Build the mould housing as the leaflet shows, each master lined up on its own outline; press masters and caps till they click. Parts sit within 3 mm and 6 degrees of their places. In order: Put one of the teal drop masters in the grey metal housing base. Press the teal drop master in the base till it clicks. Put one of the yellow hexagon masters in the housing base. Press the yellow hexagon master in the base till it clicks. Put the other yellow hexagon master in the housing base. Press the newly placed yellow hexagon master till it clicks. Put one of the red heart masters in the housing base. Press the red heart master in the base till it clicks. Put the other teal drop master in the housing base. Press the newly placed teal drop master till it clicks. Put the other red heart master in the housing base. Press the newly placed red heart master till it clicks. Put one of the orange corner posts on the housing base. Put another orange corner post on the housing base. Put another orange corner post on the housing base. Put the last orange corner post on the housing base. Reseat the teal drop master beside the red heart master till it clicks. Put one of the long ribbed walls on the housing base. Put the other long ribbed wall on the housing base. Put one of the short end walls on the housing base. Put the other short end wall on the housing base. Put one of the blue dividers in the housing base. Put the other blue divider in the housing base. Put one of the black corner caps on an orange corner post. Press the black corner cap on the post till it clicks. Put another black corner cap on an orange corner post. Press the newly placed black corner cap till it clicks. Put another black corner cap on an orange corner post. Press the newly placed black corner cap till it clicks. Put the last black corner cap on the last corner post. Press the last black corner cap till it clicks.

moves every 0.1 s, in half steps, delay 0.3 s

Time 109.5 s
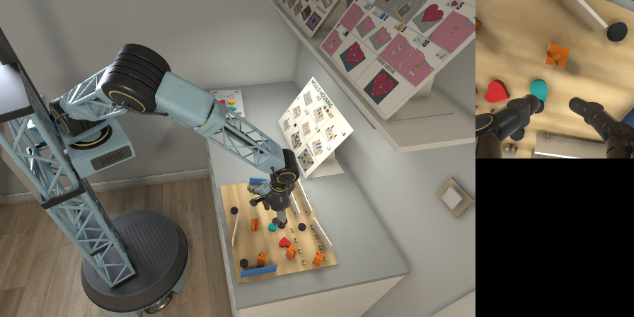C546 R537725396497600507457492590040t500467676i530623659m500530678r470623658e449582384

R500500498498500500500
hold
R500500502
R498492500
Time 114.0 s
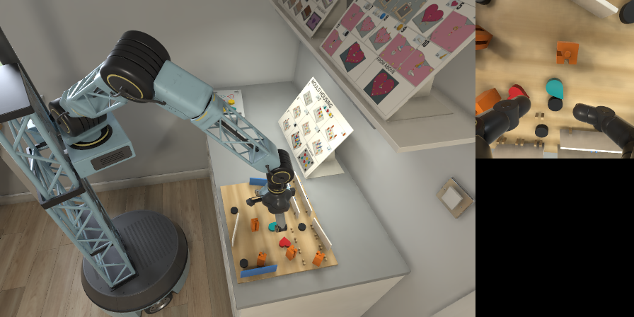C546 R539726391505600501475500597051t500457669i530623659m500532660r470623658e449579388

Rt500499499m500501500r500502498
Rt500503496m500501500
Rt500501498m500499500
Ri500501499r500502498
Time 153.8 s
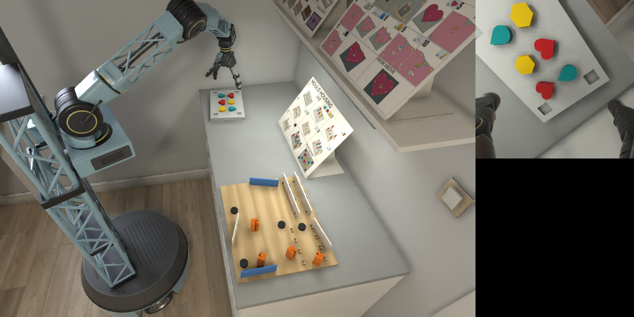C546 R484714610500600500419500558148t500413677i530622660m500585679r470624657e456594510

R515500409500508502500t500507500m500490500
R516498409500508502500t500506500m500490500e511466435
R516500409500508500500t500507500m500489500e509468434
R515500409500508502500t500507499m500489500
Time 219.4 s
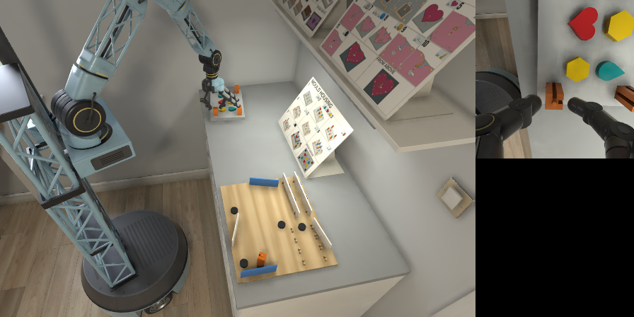C546 R471726564504600501599496510035t500470676i530621660m500528678r470624657e425563510

R528486394500506500500i500504496
R534492378500506500500
R534496370500508500500
R534498370500508500500
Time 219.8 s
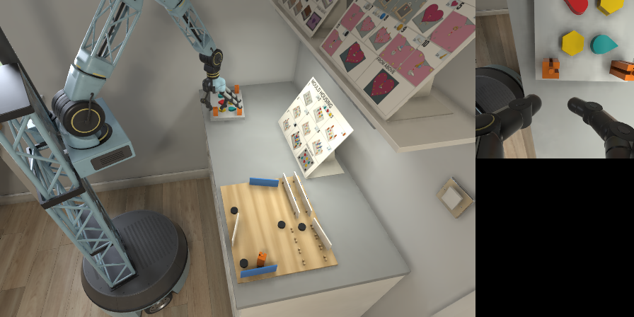C546 R474720551503600501600497507035t500470676i530622660m500528678r470624657e425557502

R534500370498508500500
R532502370498508502500r500500499
R532500370498508502500
R534500370500508500500r500502498
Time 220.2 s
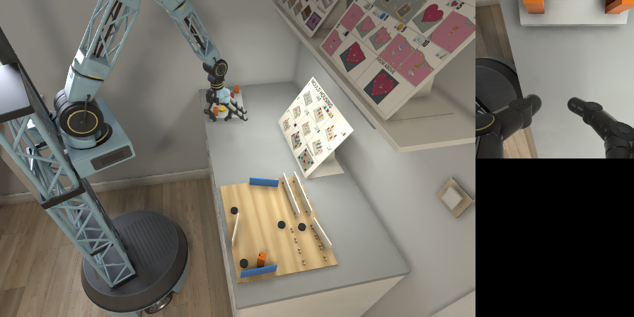C546 R481719526504600501600496503035t500470676i530622660m500528678r470624657e428552488

R534500370500508500500
R534500370498508500500
R534500370498508500500
R533500372498508500500e517498424
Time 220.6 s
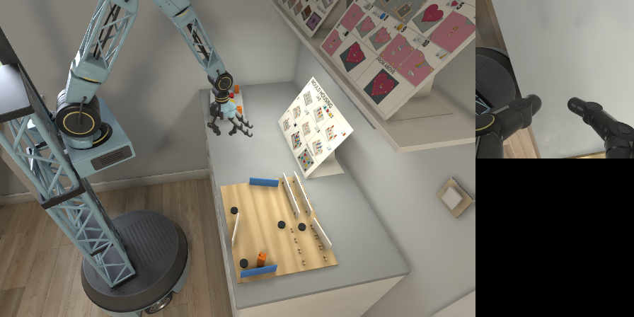C546 R487719503504600501600496498035t500470676i530622660m500528678r470621661e432550475

R534498370500508500500e516500422
R534500370500508500500e515502425
R532500370498508500500e512504429
R532500370498508500500e512508429
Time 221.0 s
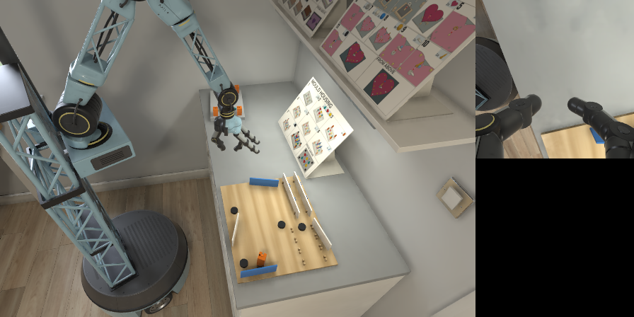C546 R495719474504600500600496491035t500470676i530622660m500528678r470623658e436549460

R534500370498508500500
R533500372500508498500
R533500372500508498500
R534498370498508500500
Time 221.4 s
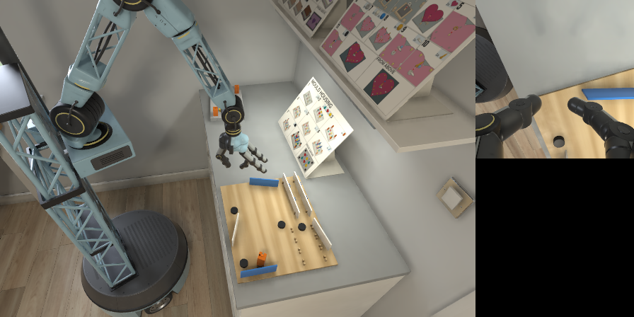C546 R502719447504600500599496486035t500470676i530622660m500528678r470623658e439550444

R532500370498508500500
R531502372498508500500
R532500370498508500500
R534500370498508500500
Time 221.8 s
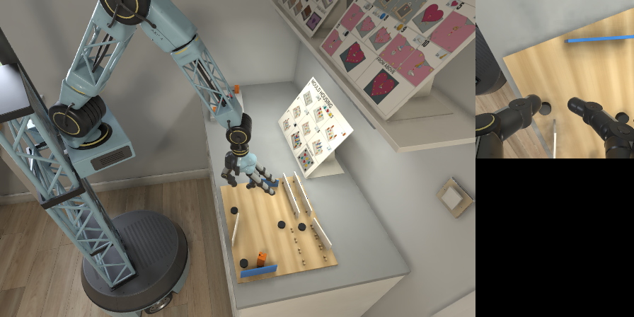C546 R509719421504600499598496481035t500470676i530622660m500528678r470623658e441553430

R533502372500508498500
R531502372500508498500e506532428
R532502370498508498500e508536430
R532504376498506500500
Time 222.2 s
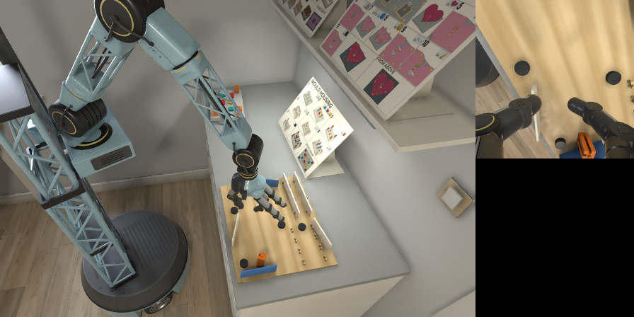C546 R516719395504600499597496475035t500470676i530622660m500528678r470623658e444558417

R530506386498506500500
R525508401498506498500
R518510430498504498500
R512508458
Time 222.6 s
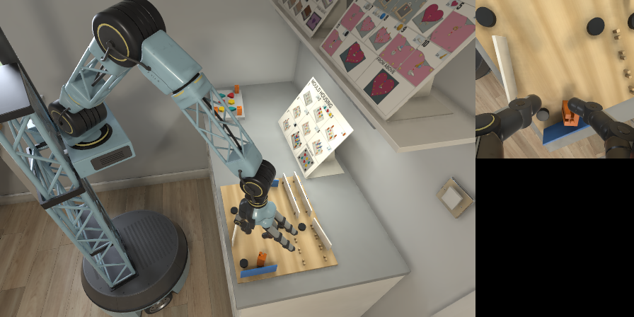C546 R522720370504600499595496471035t500470676i530622660m500528678r470623658e446566402

R506504481498502500500
hold
hold
hold
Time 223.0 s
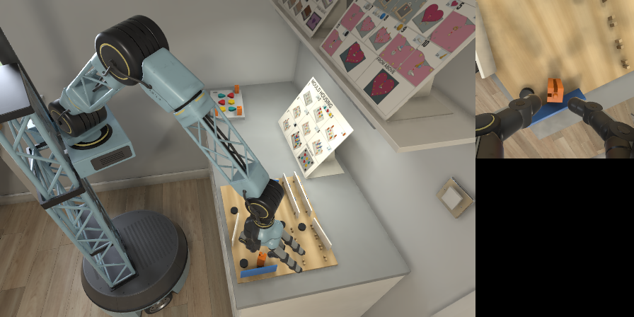C546 R526722356505600499595495468035t500470676i530622660m500528678r470623658e448572394

hold
R500510502
R502522502500502500500
R502534502
R502536500
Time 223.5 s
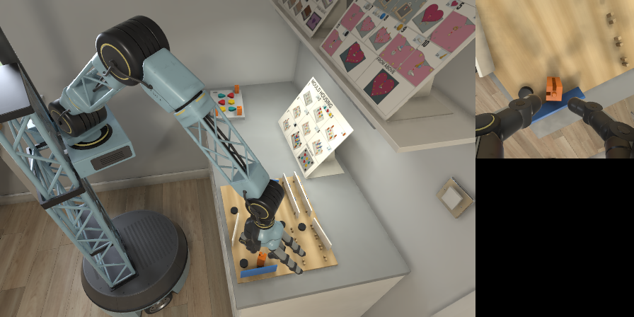C546 R526722356505600498594495468035t500470676i530622660m500528678r470623658e448572395

R500528500
R500520500
hold
R500502502
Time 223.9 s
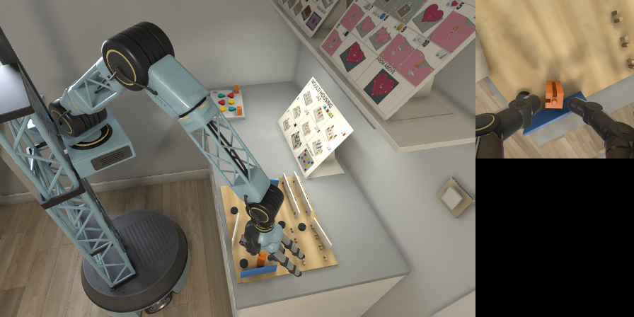C546 R526728357504600498594495467035t500470676i530622660m500528678r470623658e450576394

hold
hold
hold
Rt500503500i500503497m500498500r500501499
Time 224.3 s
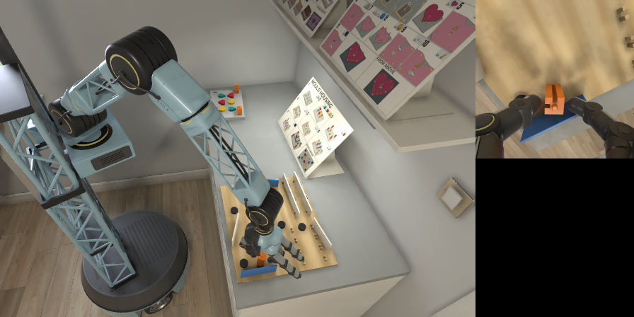C546 R526730357505600498594495467035t500470676i530622660m500528678r470623658e452577393

R500500500t500504500m500496500
Rt500504500
Rt500504500m500496500r500502498
Rt500504500m500496500
Rt500504500m500496500
Rt500504500m500496500
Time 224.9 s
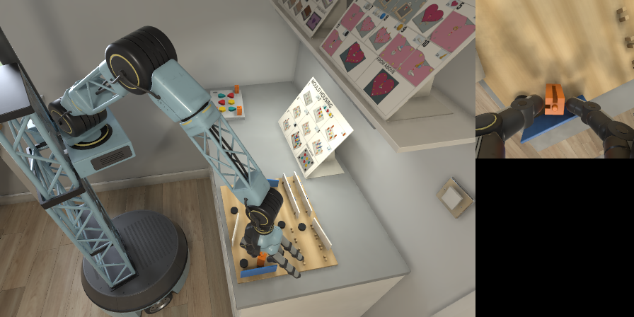C546 R526730357505600498594495467029t500473675i530621660m500525678r470622659e452577393

Rt500501499m500497499
Rt500506498i500501499m500489496r500499500
Rt500511496i500497503m500482493r500496503
R500492500t500512496i500493505m500481493r500493505
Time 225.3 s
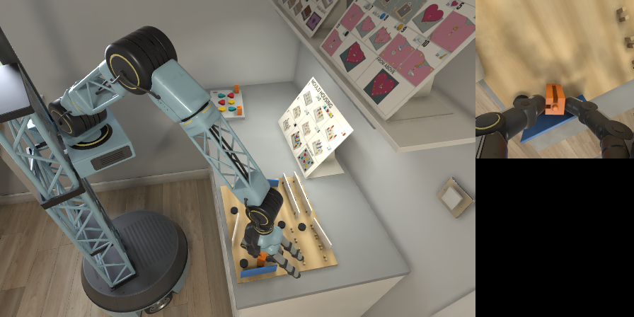C546 R526730357505600498594495467023t500476676i530621660m500522678r470622660e452577393

R500478500t500513495i500492506r500494504
R498462510500496500500i500492506r500497502
R492450527500490500500i500492505r500499500
R488444555500480500500i500494504
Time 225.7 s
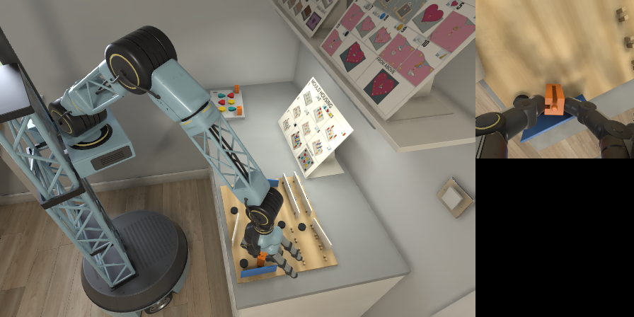C546 R527730357505600498594495467020t500477675i530615665m500520677r470611668e451577393

R481442584500468500500
R477450610500458500500i500496502r500504497
R472460623500452502500
R471470629502450502500e465454537
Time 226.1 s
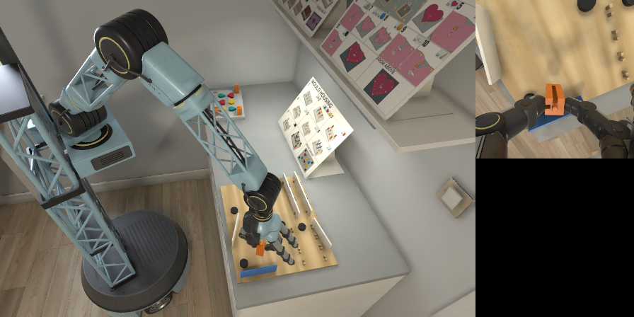C546 R525721362505600498596495473020t500477675i530607671m500520677r470604673e447570397

R472478631502450502500i500496502e470462532
R470486631502450502500
R472492633502448502500i500496502
R472496633502448500500
